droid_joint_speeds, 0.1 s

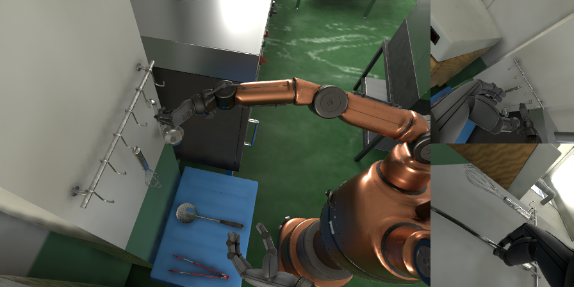R joints 4 73 27 30 -137 -19 13, 838 -71 1485, 97 -9 -23, 12 99 12, 0, tips 13 36 103, 14 46 105, 6 38 53, -8 28 79. L joints 96 5 79 108 71 36 9, 519 252 1652, 48 -87 9, -76 -37 53, 46, tips 12 -10 104, 18 -68 105, 3 -68 105, -11 -69 102. Torso joints 494. Camera 551 364 2175, 12 -48 -87, -97 -23 0

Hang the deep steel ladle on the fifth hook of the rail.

[0.10, -0.03, 0.19, 0.21, 0.06, 0.11, -0.25, 1.00, 0.000, 0.000, 0.000, 0.000, 0.000, 0.000, 0.000, 0.000, 0.000, 0.000, 0.000, 0.000, 0.02, -0.01, 0.01, 0.00, 0.02, 0.01, -0.01, 0.43, 0.000, 0.000, 0.000, 0.000, 0.000, 0.000, 0.000, 0.000, 0.000, 0.000, 0.000, 0.000, 0.000]
